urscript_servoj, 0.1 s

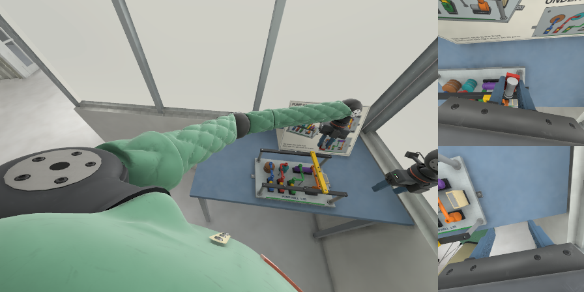R joints 77 71 -92 113 80 -78 21, 670 -438 173, 0 1 -100, 39 -92 0, 70. L joints 63 0 -67 64 66 -102 64, 829 -199 144, -21 -2 -98, 10 -100 0, 25. Torso joints 801. Base. Camera 131 30 754, 54 32 -78, 50 -86 -1
servoj([1.3380, 1.2322, -1.6099, 1.9665, 1.3903, -1.3556, 0.3582]) # right
rq_move(94) # right
servoj([1.0987, -0.0004, -1.1607, 1.1199, 1.1477, -1.7785, 1.1101]) # left
rq_move(197) # left
set_torso([0.801])
set_base([0.000, 0.000, 0.0000])

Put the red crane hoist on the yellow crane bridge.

servoj([1.0954, 0.0512, -1.1602, 1.2966, 1.1977, -1.8199, 1.3113]) # left
rq_move(220) # left
set_base([0.000, 0.000, -0.0001])
